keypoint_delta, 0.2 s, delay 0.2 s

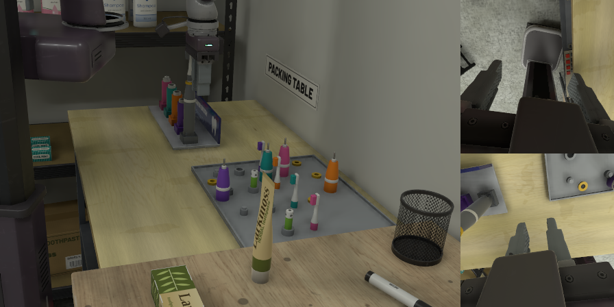R -50 358 1219, 0 100 1, 34 1 -94, 27. L -539 222 1412, 0 100 0, 100 0 -5, 94. Base. Camera 549, 2 39 92, 100 -5 0

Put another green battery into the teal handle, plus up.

R571505420501501500501500500 L500500500500501500500500500 B500500500
